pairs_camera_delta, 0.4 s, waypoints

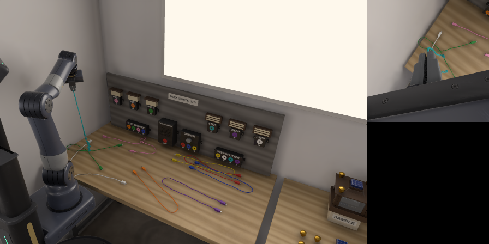R -590 -180 1470, -23 52 83, 92 -16 35, 2. Base. Camera 1037, 4 -87 -49

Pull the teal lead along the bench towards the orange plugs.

position x=+0 y=+0 z=+0 rotation rx=+0.1 ry=+0.0 rz=-0.1 grip=-2
